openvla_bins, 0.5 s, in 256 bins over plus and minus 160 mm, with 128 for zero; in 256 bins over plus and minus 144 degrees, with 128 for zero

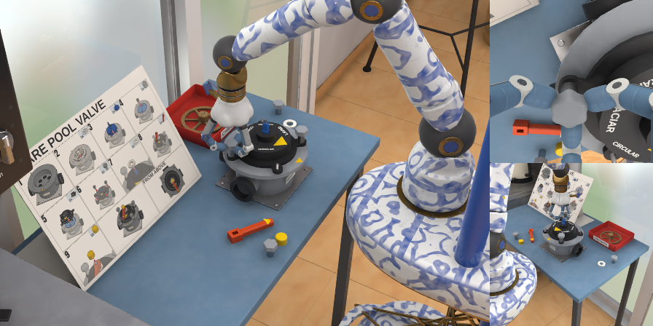R -27 -31 1710, 1 76 65, 99 -8 8, 23, tips 0 -22 132, 16 10 132, -15 9 131. Base. Camera 1195, 0 -76 -64

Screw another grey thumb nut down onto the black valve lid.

125 129 130 128 129 129 45 128 121 130 138 133 136 125 136 131 128 128 128
